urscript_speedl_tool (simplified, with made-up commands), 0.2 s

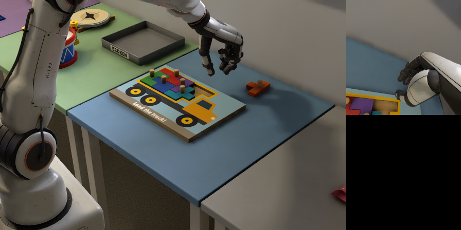R 121 788 1409, -1 100 0, 91 1 42, 25, tips 21 43 177, 34 89 178, 9 90 178, -14 57 93, -31 56 85. Base. Camera 870, -1 56 83, 100 2 0

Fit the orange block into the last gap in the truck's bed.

speedl(in_tool([-0.096, 0.204, 0.002, 0.01, -0.01, 0.56]), a=5)
rq_move(209)
set_thumb([0.000, 0.000, 0.000])
set_index([0.000, 0.000, 0.000])
set_middle([0.000, 0.000, 0.000])
set_ring([0.000, 0.000, 0.000])
set_little([0.000, 0.000, 0.000])
set_base([0.000, 0.000, 0.00])
